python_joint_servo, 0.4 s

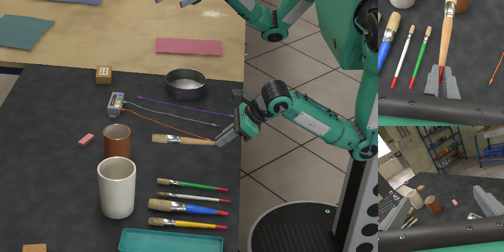R joints 15 29 -4 127 -124 52 3, 597 -197 1214, 77 62 -14, 59 -78 -23, 110. L joints -7 -9 6 134 4 -87 164, 486 239 989, 66 -9 -75, -13 -99 1, 8. Torso joints 776. Camera 776 1639 2038, -11 -81 -58, -99 11 5
right.servo_j([0.261, 0.509, -0.068, 2.210, -2.161, 0.914, 0.053])
right.gripper.move(0.110)
left.servo_j([-0.115, -0.151, 0.111, 2.346, 0.075, -1.512, 2.856])
left.gripper.move(0.008)
torso.move(0.776)

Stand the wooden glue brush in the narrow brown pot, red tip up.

left.servo_j([-0.105, -0.151, 0.111, 2.354, 0.074, -1.528, 2.858])
left.gripper.move(0.001)
